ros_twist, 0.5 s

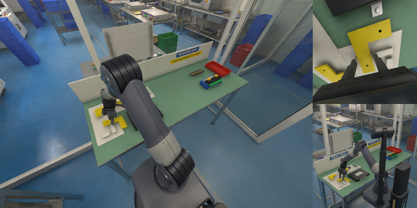R 524 164 36, 0 24 -97, -100 0 0, 52. Base. Camera 8 114 692, 56 -33 -76, -51 -86 0

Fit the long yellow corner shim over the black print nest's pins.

twist: {linear: {x: -0.001, y: 0.003, z: -0.008}, angular: {x: -0.01, y: 0.00, z: 0.00}}
gripper: {position: 0.052}
cmd_vel: {linear: {x: 0.000, y: 0.000}, angular: {z: 0.000}}
